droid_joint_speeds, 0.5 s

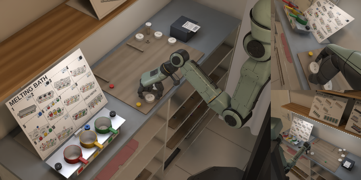R joints 41 -2 119 23 -87 -36, 464 -205 30, 0 0 -100, 100 0 0, 35, tips 19 19 149, 20 93 150, 8 53 90, -14 48 80. Torso joints 704. Base. Camera 479 1081 1422, 3 -69 -72, -100 -4 0

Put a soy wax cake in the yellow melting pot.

[0.00, 0.00, 0.00, 0.00, 0.00, 0.00, 0.93, 0.000, 0.010, -0.002, 0.000, -0.014, -0.001, 0.000, 0.000, 0.000, 0.000, 0.000, 0.000, 0.000, 0.000, 0.000, 0.000]
